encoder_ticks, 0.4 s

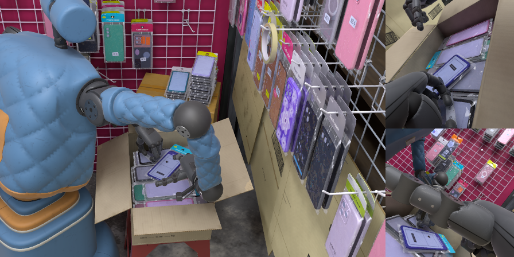R joints 11 113 -62 113 33 63 14, 349 -391 646, 26 51 -82, 37 73 58, 43, tips 125 10 37, 28 100 125, 6 41 65, -13 37 60. L joints 62 0 -79 101 37 -67 7, 388 -184 555, -1 -3 -100, -13 99 -3, 11, tips 17 -27 108, 26 -65 109, 6 -44 75, -13 -40 67. Torso joints 94. Camera -500 -1155 1684, 61 52 -60, 68 -73 6
2172,3337,1347,3338,2419,2768,2210,43,125,10,37,28,100,125,6,41,65,-13,37,60,2749,2045,1144,3196,2474,1287,2129,11,17,-27,108,26,-65,109,6,-44,75,-13,-40,67,94

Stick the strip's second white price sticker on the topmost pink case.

2173,3338,1346,3339,2420,2768,2209,43,125,10,37,29,101,125,6,41,65,-13,37,59,2759,2048,1145,3198,2497,1287,2107,12,17,-27,109,26,-65,109,6,-44,75,-13,-40,67,94
